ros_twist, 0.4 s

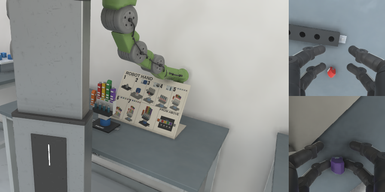R 492 -463 781, -9 18 -98, 90 43 0, 42, tips 19 -29 146, 18 29 147, -18 18 144, -18 -18 145. L 513 284 870, 1 0 -100, 26 96 0, 38, tips 18 27 146, 18 -27 146, -18 -28 147, -18 27 147. Base. Camera -992 -393 1442, 93 6 -35, 9 -99 9

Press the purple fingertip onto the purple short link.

right_twist: {linear: {x: 0.000, y: 0.000, z: 0.000}, angular: {x: 0.00, y: 0.00, z: 0.00}}
right_gripper: {position: 0.042}
right_thumb: {thumb_x: 0.000, thumb_y: 0.000, thumb_z: 0.000}
right_index: {index_x: 0.000, index_y: 0.000, index_z: 0.000}
right_middle: {middle_x: 0.000, middle_y: -0.002, middle_z: -0.002}
right_ring: {ring_x: 0.000, ring_y: 0.001, ring_z: -0.002}
left_twist: {linear: {x: 0.000, y: 0.000, z: 0.000}, angular: {x: 0.00, y: 0.00, z: 0.00}}
left_gripper: {position: 0.038}
left_thumb: {thumb_x: 0.000, thumb_y: 0.000, thumb_z: 0.000}
left_index: {index_x: 0.000, index_y: 0.000, index_z: 0.000}
left_middle: {middle_x: 0.000, middle_y: 0.000, middle_z: 0.000}
left_ring: {ring_x: 0.000, ring_y: 0.000, ring_z: 0.000}
cmd_vel: {linear: {x: 0.000, y: 0.000}, angular: {z: 0.000}}
